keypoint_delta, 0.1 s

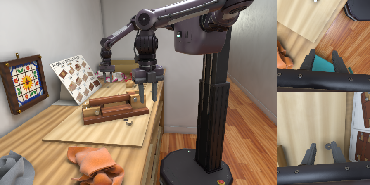R -251 392 1451, -1 100 -7, -99 0 14, 36. L 26 269 710, 0 100 0, 95 0 31, 40. Base. Camera 1279, -1 32 95, 100 4 0

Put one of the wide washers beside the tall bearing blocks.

R489503513501501513502501515 L500500500 B500500500
